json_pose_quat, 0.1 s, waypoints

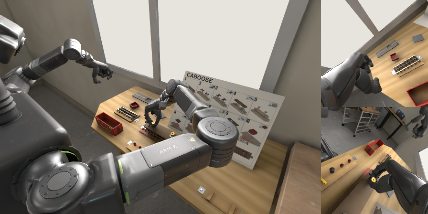R 462 -16 77, -3 1 -100, -27 96 1, 9, tips 15 35 124, 23 59 125, 6 60 125, -10 43 56, -22 42 51. L 449 325 198, 0 0 -100, -100 0 0, 23, tips 17 -20 106, 17 -74 107, 6 -44 74, -10 -40 66, -21 -39 59. Base. Camera 26 -451 586, 62 55 -56, 65 -76 -3
{"right": {"position": [0.462, -0.016, 0.077], "rotation": [0.014, 0.136, -0.991, -0.005], "gripper": 0.009, "thumb": [0.015, 0.035, 0.124], "index": [0.023, 0.059, 0.125], "middle": [0.006, 0.060, 0.125], "ring": [-0.010, 0.043, 0.056], "little": [-0.022, 0.042, 0.051]}, "left": {"position": [0.449, 0.325, 0.198], "rotation": [0.001, 0.707, -0.707, 0.001], "gripper": 0.023, "thumb": [0.017, -0.020, 0.106], "index": [0.017, -0.074, 0.107], "middle": [0.006, -0.044, 0.074], "ring": [-0.010, -0.040, 0.066], "little": [-0.021, -0.039, 0.059]}, "base": [0.000, 0.000, 0.000]}

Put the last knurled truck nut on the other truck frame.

{"right": {"position": [0.461, -0.015, 0.077], "rotation": [0.009, -0.065, -0.998, -0.010], "gripper": 0.000, "thumb": [0.017, 0.052, 0.119], "index": [0.022, 0.050, 0.122], "middle": [0.006, 0.051, 0.121], "little": [-0.021, 0.041, 0.051]}, "left": {"position": [0.449, 0.326, 0.198], "rotation": [-0.001, 0.709, -0.705, -0.003], "gripper": 0.024, "thumb": [0.016, -0.020, 0.107]}}
